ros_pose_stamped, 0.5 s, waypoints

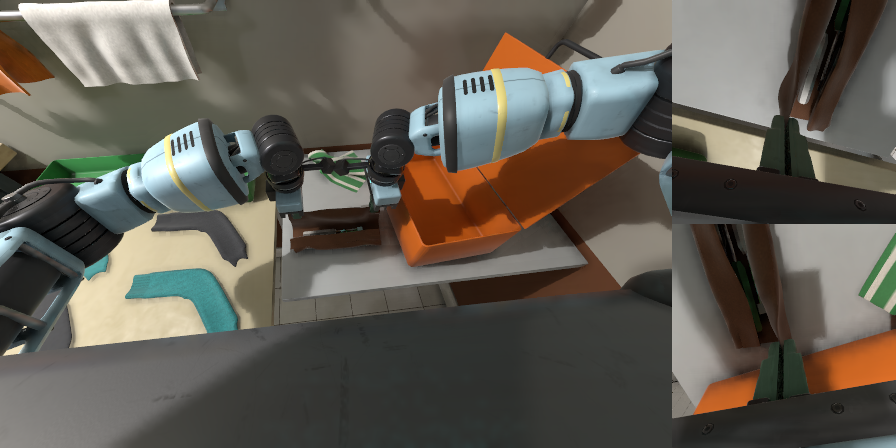R 505 -135 865, 9 -1 -100, 99 4 9, 3. L 504 56 866, 8 0 -100, -100 -3 -8, 2. Base. Head -6 57. Camera 179 -7 1308, 54 -5 -84, -10 -99 0
right_pose: {position: {x: 0.5050, y: -0.1346, z: 0.8654}, orientation: {x: 0.693, y: 0.720, z: 0.030, w: 0.036}}
right_gripper: {position: 0.0025}
left_pose: {position: {x: 0.5044, y: 0.0563, z: 0.8662}, orientation: {x: -0.717, y: 0.696, z: -0.030, w: 0.030}}
left_gripper: {position: 0.0023}
base: {forward: 0.0000, left: 0.0000, turn_left: 0.000}
head: {pan: -0.101, tilt: 0.999}

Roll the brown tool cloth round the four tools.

right_pose: {position: {x: 0.4653, y: -0.1356, z: 0.8619}, orientation: {x: 0.687, y: 0.719, z: 0.072, w: 0.079}}
right_gripper: {position: 0.0000}
left_pose: {position: {x: 0.4633, y: 0.0550, z: 0.8617}, orientation: {x: -0.714, y: 0.693, z: -0.070, w: 0.070}}
left_gripper: {position: 0.0000}
base: {forward: 0.0000, left: -0.0001, turn_left: 0.000}
